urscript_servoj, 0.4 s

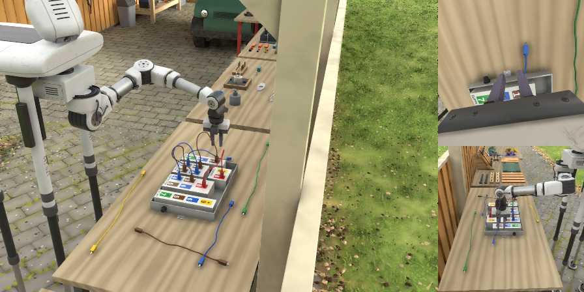R joints -80 104 100 97 85 80 -108, 688 312 107, 0 13 -99, 100 4 1, 26. Torso joints 682. Base. Camera 1152 -1315 1026, -24 84 -48, 96 28 2
servoj([-1.3933, 1.8131, 1.7501, 1.6949, 1.4798, 1.4017, -1.8908])
rq_move(195)
set_torso([0.682])
set_base([0.000, 0.000, 0.0000])

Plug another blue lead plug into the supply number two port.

servoj([-1.2802, 1.8411, 1.8454, 1.6266, 1.6966, 1.3602, -1.8224])
set_torso([0.683])
set_base([0.000, 0.000, 0.0001])
